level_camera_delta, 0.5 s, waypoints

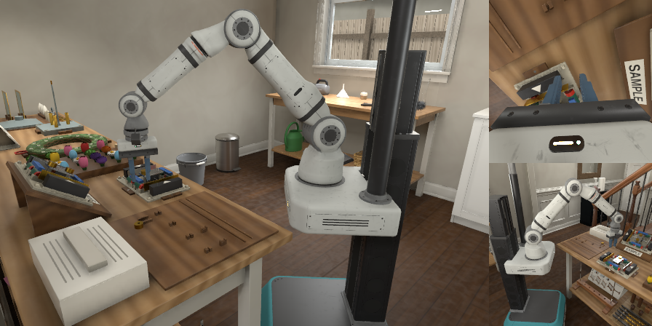R -320 380 948, 0 100 0, -93 0 -38, 32. Base. Camera 459, 0 33 94, 100 0 0

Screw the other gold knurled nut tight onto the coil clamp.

R519500417500387499500 B500500500
